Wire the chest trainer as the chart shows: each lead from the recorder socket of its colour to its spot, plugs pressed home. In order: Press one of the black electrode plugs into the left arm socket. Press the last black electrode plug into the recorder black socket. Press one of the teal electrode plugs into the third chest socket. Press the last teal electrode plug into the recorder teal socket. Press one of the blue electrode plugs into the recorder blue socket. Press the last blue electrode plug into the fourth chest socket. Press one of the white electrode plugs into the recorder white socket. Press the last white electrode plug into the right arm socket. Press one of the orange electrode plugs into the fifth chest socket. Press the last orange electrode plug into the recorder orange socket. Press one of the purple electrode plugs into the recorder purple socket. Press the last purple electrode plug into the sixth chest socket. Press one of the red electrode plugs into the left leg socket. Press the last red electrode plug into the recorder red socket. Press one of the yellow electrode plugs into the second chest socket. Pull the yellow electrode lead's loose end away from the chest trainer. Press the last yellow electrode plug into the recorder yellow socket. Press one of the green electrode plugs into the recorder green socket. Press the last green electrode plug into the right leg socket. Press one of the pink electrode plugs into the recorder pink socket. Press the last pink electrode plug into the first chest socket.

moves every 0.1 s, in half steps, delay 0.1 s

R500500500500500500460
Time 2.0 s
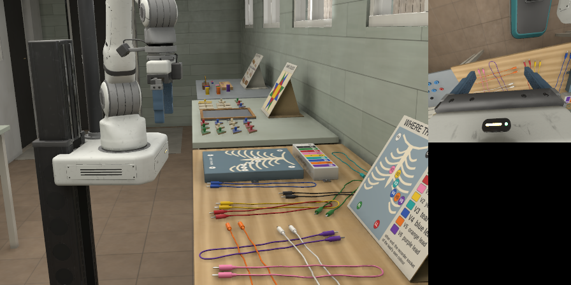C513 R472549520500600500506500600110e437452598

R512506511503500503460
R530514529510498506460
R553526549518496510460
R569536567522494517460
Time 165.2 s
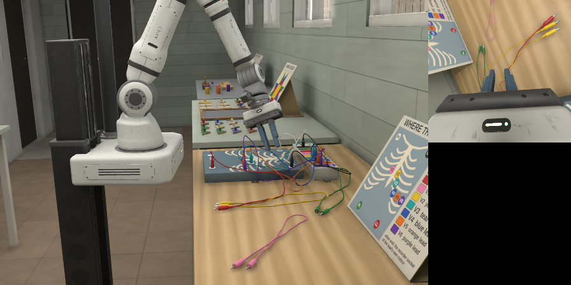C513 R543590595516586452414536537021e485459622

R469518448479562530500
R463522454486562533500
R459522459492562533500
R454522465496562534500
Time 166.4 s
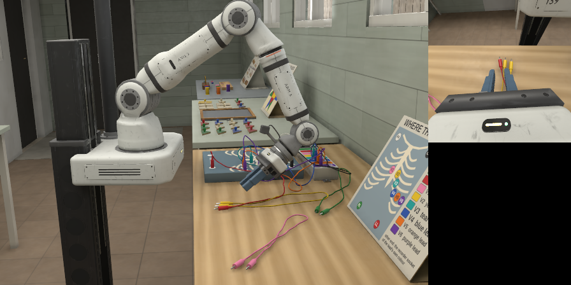C513 R519615577422562486482500598021e522495597

R497512500
hold
hold
R481506494499498499500
R461512490497494500500
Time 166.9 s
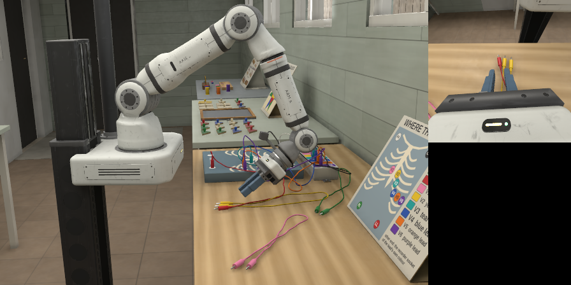C513 R518617577423562486482500598021e522496597

R444516485499492501500
R441516485500490500500
R438520485501490499500
R444524488501492499500
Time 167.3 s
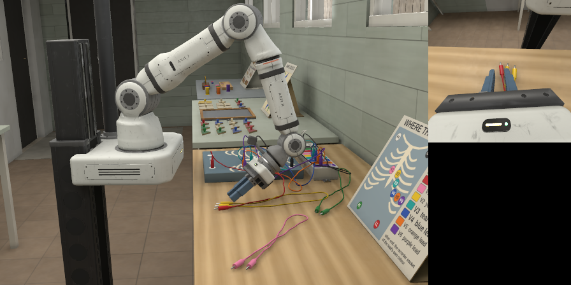C513 R507620574423561481476500597021e521495594

R463530491
R484532497
R496522499
R501512501500500497480
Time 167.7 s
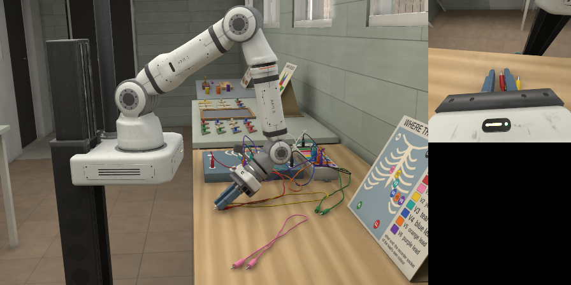C513 R500625573424561480474499597020e522498592

R501512501500500497500
hold
hold
hold
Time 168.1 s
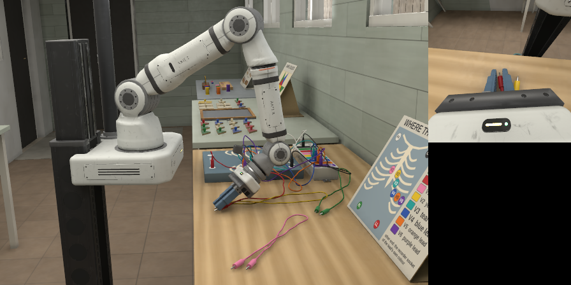C513 R500625573423561480473499596010e522498592

hold
R504510498
R495510490
R485510484
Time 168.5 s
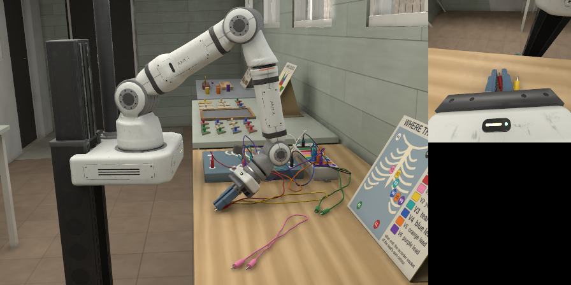C513 R500625573423561480474499596010e522498592

R476510479
R472510478499500499510
R478508486
hold
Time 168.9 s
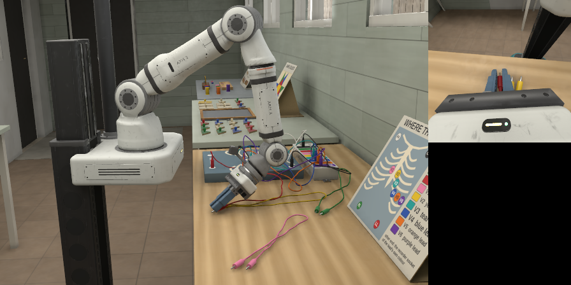C513 R496626570424562480474500597015e521498588

hold
R500498500
R510478501
R524458506499498501500
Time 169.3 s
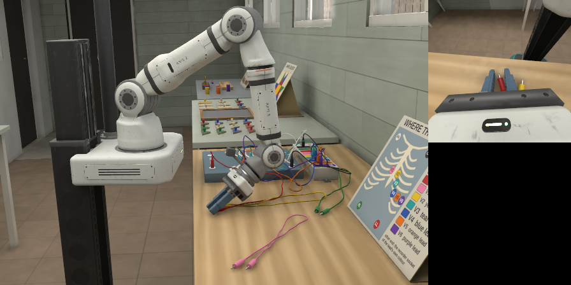C513 R495626569424562480474500597021e520497589

R552456517
R574468525
R577480525
R563486519
